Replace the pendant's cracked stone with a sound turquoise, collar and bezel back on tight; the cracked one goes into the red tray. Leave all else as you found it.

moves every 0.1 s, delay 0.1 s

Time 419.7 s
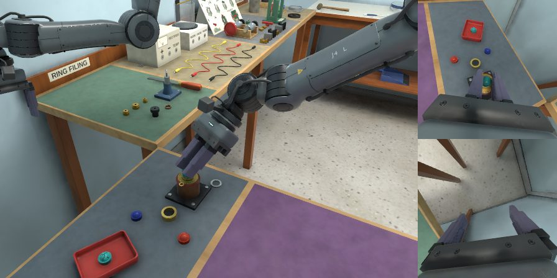C534 R369609428503599484443488419094e447562477 L483613383437567461447500585022e580525368

L501503501
L501505501
L500505500
L499504500e503506504
L500502500e505506504
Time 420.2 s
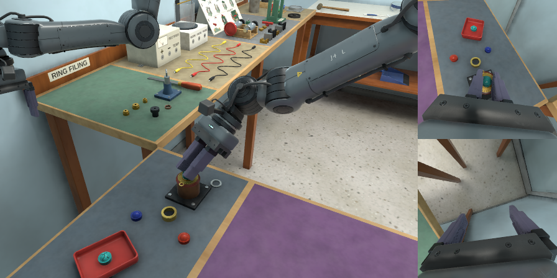C534 R369609428503599484443488419094e447562477 L483615383437567460447500585022e580525368

hold
hold
hold
L500502500500500500516
hold
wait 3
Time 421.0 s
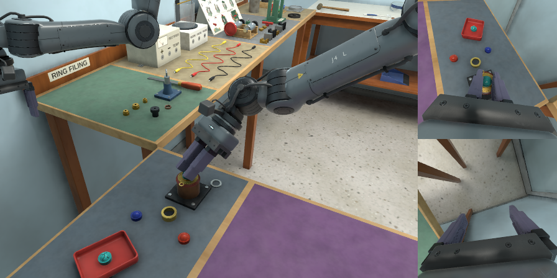C534 R369609428503599484443488419094e447562477 L483615383437567460447500585022e581527369

hold
hold
hold
L500495501
L500488500
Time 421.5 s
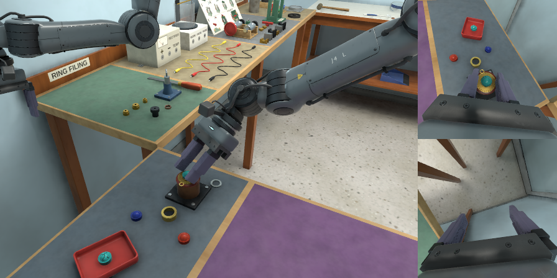C534 R369609428503599484443488419094e447562477 L483615383437567460447500585038e581527369

L509486504501500499500
L525488513501500498500e523496501
L535500518501499497500e529506508
L533519517502499497500e527517516
L523530512502499498500e516519516
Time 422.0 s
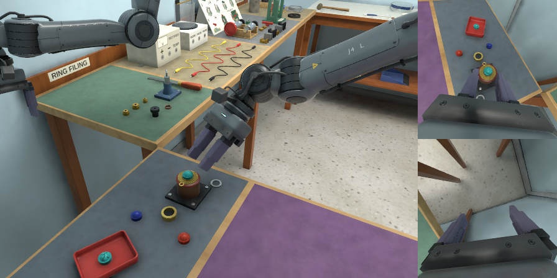C534 R369609428503599484443488419094e447561477 L492610388440569461446500584038e590526370

L512532506502499498500
L504526502
L501517501500500499500
L501509501
L501504500
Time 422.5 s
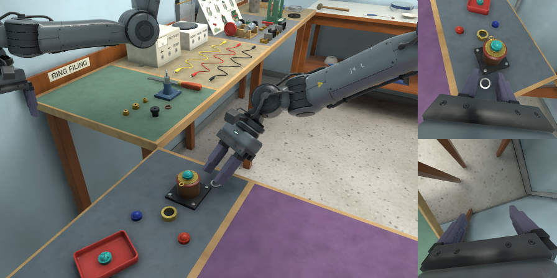C534 R369609428503599484443488419094e447561477 L499625391442572462445500584038e593533376

hold
hold
hold
L500503500
L501506499
L501507500
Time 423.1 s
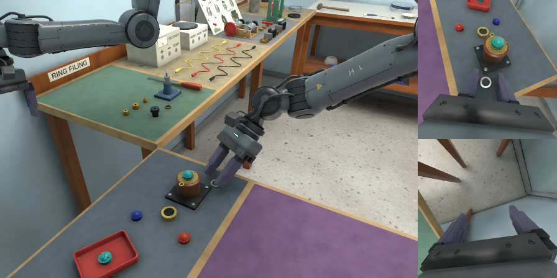C534 R369609428503599484443488419094e447561477 L499626391442572462445500584038e592534376

L501506501
hold
L500501500
hold
hold
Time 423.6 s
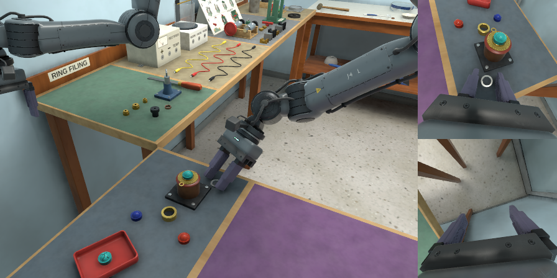C534 R369609428503599484443488419094e447561477 L499629391442572462445500584038e592535377

L500500500500500500476
hold
hold
hold
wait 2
L500498500
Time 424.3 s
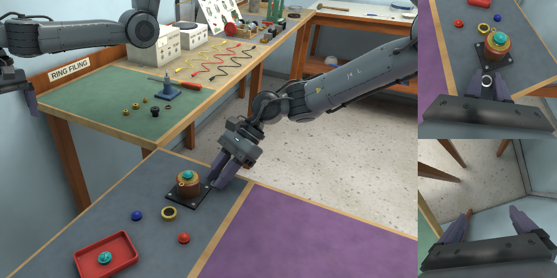C534 R369609428503599484443488419094e447561477 L499629391442572462445500584026e592535377

L500493500
L499483499
L498473499
L494465496
L488461494500501500500
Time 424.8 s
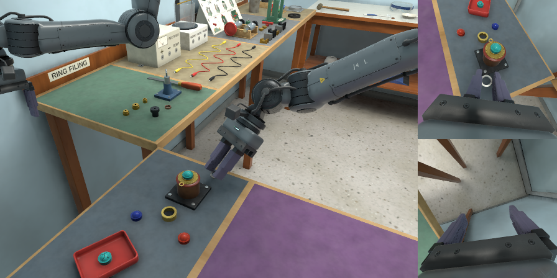C534 R369609428503599484443488419094e447561477 L499619391442573462445500584025e594532375

L480468490
L472482486
L470495486
L475503488500501500500
L484507492e486502498
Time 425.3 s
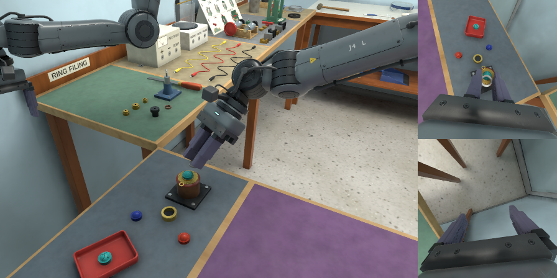C534 R369609428503599484443488419094e447561477 L486608384442572463446500584025e592527371

L493507496
L497505499
hold
hold
hold
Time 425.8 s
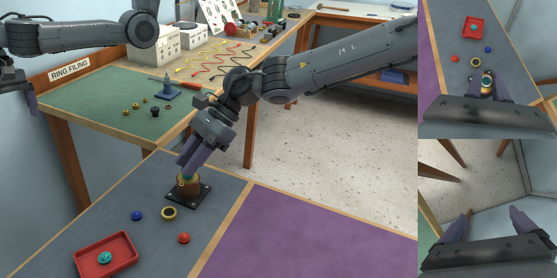C534 R369609428503599484443488419094e447562477 L483611383442573463447500585025e587528371

L501503500
L501507500
L500507500
L500505500
L500503500
hold
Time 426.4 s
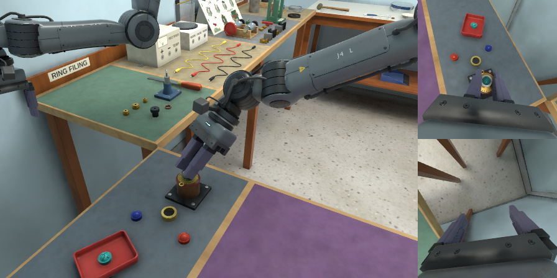C534 R369609428503599484443488419094e447562477 L483614383442572463447500585025e587529371

hold
L500500500
hold
hold
hold
L500500500500500500519
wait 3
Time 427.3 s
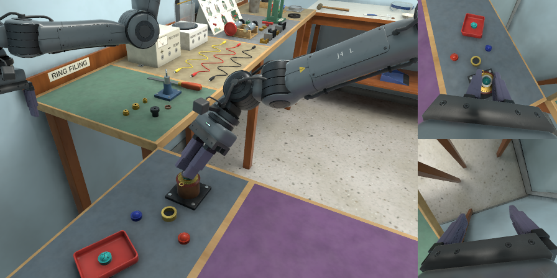C534 R369609428503599484443488419094e447562477 L483614383442572463447500585025e587529371

hold
hold
L500498500
L500493500501499499500
L498491496503497498500
L494492489506494495500
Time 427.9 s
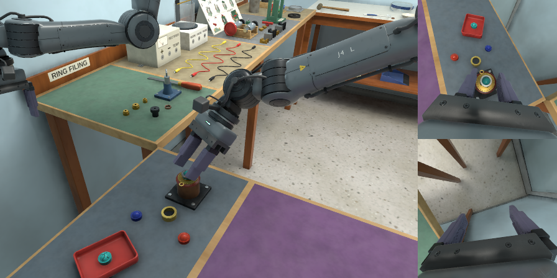C534 R369609428503599484443488419094e447562477 L483612383442573463446500584044e587529371

L491495485509492492500
L491498483511491490500
L493500483511490490500
L494502484511489490500
L495505486512490489500
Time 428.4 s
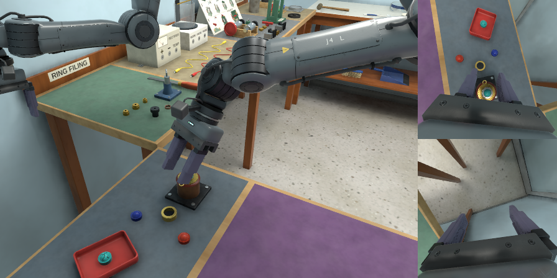C534 R369609428503599484443488419094e447562477 L479610375459586469434495575044e582533373

L495507487512490489500
L495510489511490489500
L496513491511490490500
L497516493511490490500
L499518496510490490500
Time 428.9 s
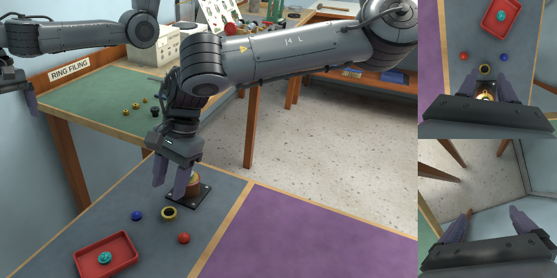C534 R369609428503599484443488419094e447562477 L476614368482597484419494558044e563536377

L500518498509491491500
L501518499508493492500
L501515500506495494500
L501511500503496497500
L501507500501498499500
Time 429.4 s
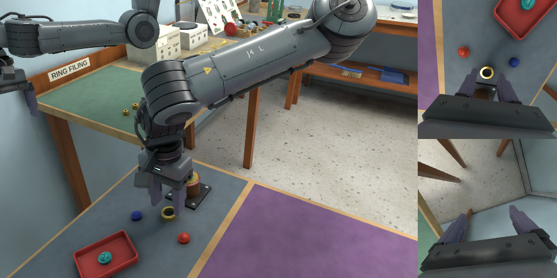C534 R369609428503599484443488419094e447562477 L475624367499600499411499545044e546534381

hold
L500501500
hold
hold
L501505500
L500510500
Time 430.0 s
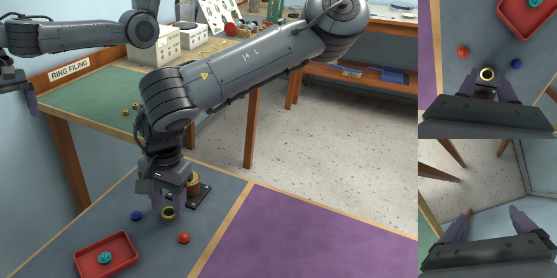C534 R369609428503599484443488419094e447562477 L476626367500600500410500543044e544534382

L500510501
L500508501
hold
hold
hold
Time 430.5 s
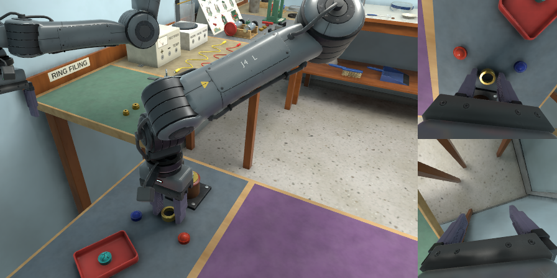C534 R369609428503599484443488419094e447562477 L476630367500600500410500543044e544535383

L500500499
L500500499500500500477
hold
hold
hold
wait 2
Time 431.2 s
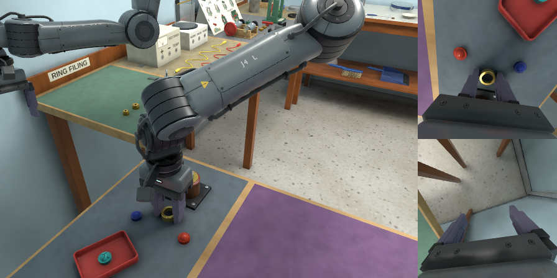C534 R369609428503599484443488419094e447562477 L476630367500600500410500543038e543535383

L500499500
L500495500500499500500
L500488500500497500500
L501476501500494500500
L502466504501490499500
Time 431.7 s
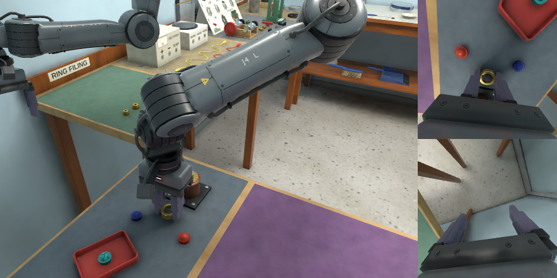C534 R369609428503599484443488419094e447562477 L476628367499600499409500541032e544535383

L505463509501486499500e508492490
L507465515500485500500e511481481
L513476523500485500500e513479479
L517490529501485499500e514487485
L517500529501488499500e511494492
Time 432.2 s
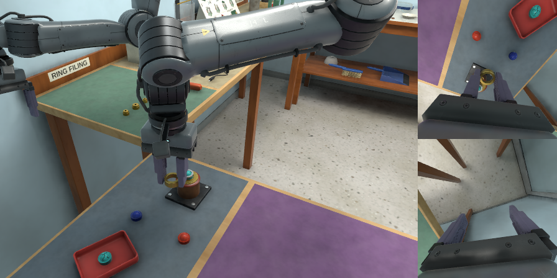C534 R369609428503599484443488419094e447562477 L479610374499600499402499518032e551528375

L513505523501492499500e508497496
L507507513501496500500e504498498
L503508506500498500500e501498498
L501505502
hold
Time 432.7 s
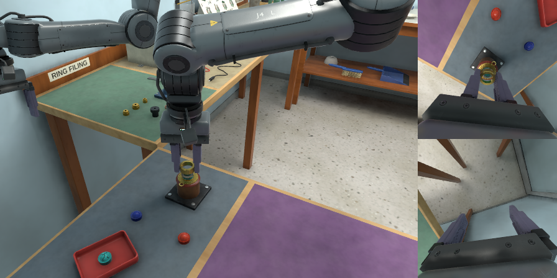C534 R369609428503599484443488419094e447562477 L485612384500600500400500504032e554526372

hold
hold
hold
L500504499
L500507499e499498499
L500508500e498495498
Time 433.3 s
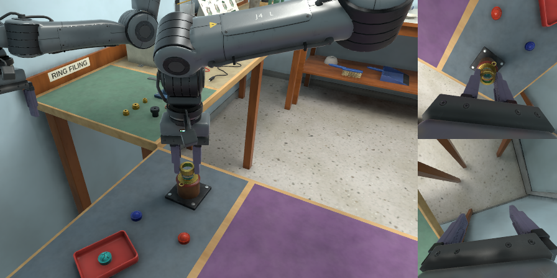C534 R369609428503599484443488419094e447562477 L485613384500600500400500503032e554526372

L499506500e498495498
L500505500e498496498
L501504500e499496498
L499502499
hold
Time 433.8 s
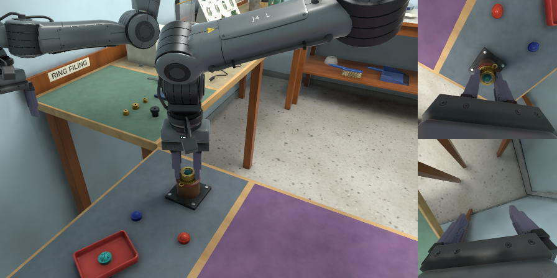C534 R369609428503599484443488419094e447562477 L485617384500600500400500504032e553524371

hold
hold
L499501500500522500500e494486494
L499501500500544500500
L500501499500552500500
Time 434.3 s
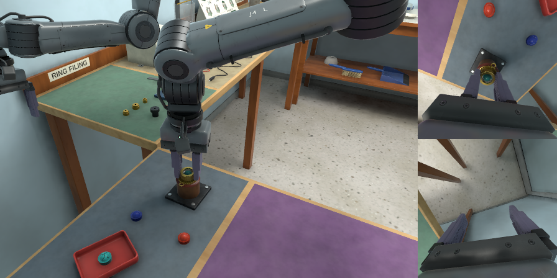C534 R369609428503599484443488419094e447562477 L485617384500600500404500527032e551521370

L500501499500553500500e494483495
L500501499500553500500
L500501499500552500500
L500501499500552500500e495490498
L500502499500553500500
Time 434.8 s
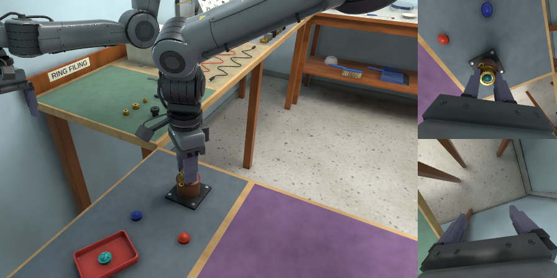C534 R369609428503599484443488419094e447562477 L485617384500600500470500596032e547512367

L500502499500553500500
L500502499500553500500
L500502498500553500500
L500502498500553500500
L500502498500552501500
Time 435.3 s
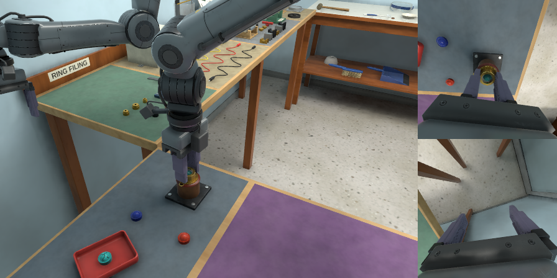C534 R369609428503599484443488419094e447562477 L485617385500600501566499575032e542504367

L500502498499552501500
L500502498499553500500
L500502497499549500500
L500501497499530500500
L499501497499510500500
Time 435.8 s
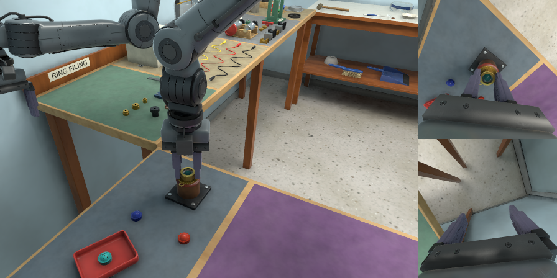C534 R369609428503599484443488419094e447562477 L485617385500600501600500492032e536495368

hold
hold
L499500499500500500500
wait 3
L500500500
hold
hold
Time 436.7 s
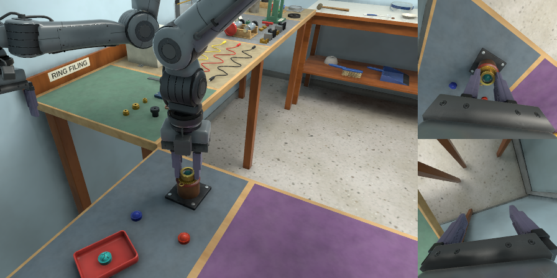C534 R369609428503599484443488419094e447562477 L485617385500600501599500488032e535495368

hold
L500500500500500500510
L500500500500500500509
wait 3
L499500499499485500500
L499501498499463500500
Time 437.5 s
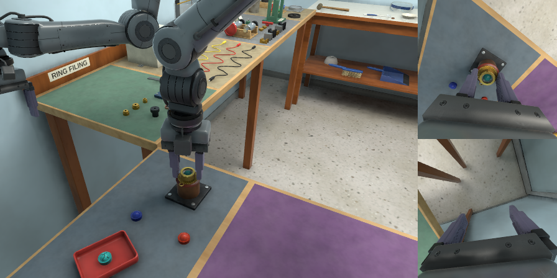C534 R369609428503599484443488419094e447562477 L485617385500600501599500488042e536495368

L500502499500450500500
L500501499500447500500
L500500499500447500500
L500500500500447500500
L500500500499446500500
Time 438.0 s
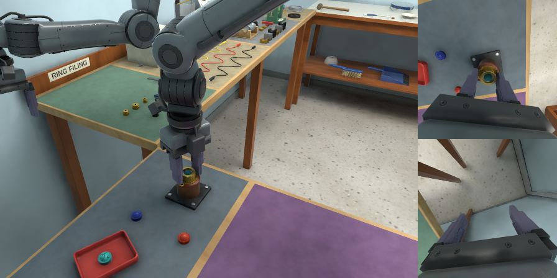C534 R369609428503599484443488419094e447562477 L485617384500600500572500569041e542503367

L500500500499446500500
L500500501500447500500
L501500500500446500500
L501500500500446500500
L500500500500447500500
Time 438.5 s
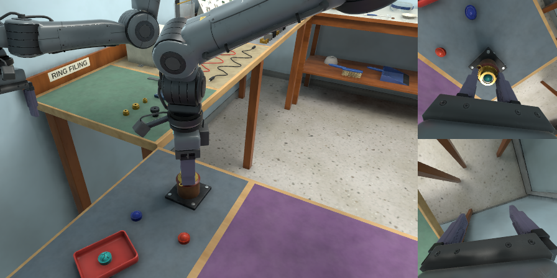C534 R369609428503599484443488419094e447562477 L485617384500600500477500597041e548513368

L500500500500447500500
L499500500500446500500
L500500500500446500500
L500500501500447500500e504510504
L500500501500447500500e500502501
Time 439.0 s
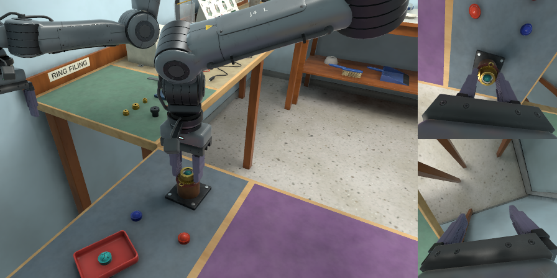C534 R369609428503599484443488419094e447562477 L485617384500600500404500530041e552522370

L500500500500446500500e499498499
L500500499500446500500e499500500
L500500500500446500500e499499500
L500500500500446500500
L500500500500446500500e500501500
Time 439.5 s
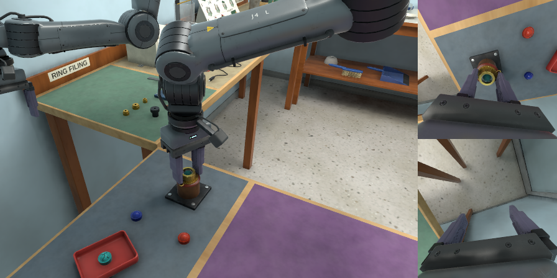C534 R369609428503599484443488419094e447562477 L485617384500600500426500433041e552522370

L501500501500447500500e499498499
L500499500500447500500e499498499
L500500500501446500500e499499500
L500500500500446500500e500500500
L500500500500446500500e499499500
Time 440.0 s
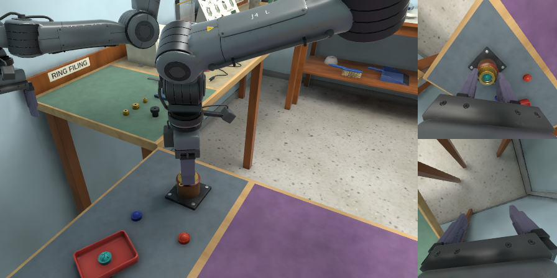C534 R369609428503599484443488419094e447562477 L485617384500600500520500402041e552522370

L500500500500446500500e500502501
L500500500500461500500
L500500501500483500500
L500500500
hold
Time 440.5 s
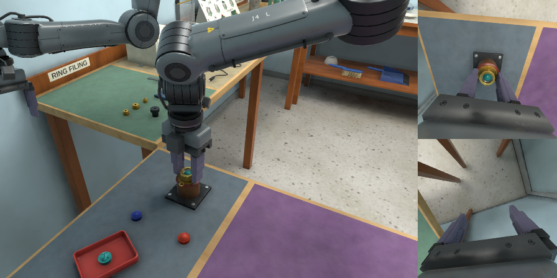C534 R369609428503599484443488419094e447562477 L485617384500600500582500443041e553523371

L500500500500500500480
hold
hold
hold
L500500500500501500500
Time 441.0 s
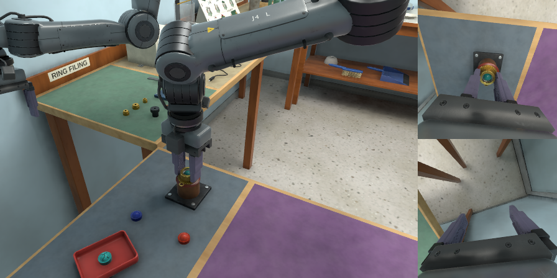C534 R369609428503599484443488419094e447562477 L485617384500600500583500444032e553523371

L500500500500515500500
L500500500500537500500
L500500500500550500500e494486494
L500500500500553500500
L500500500500553500500
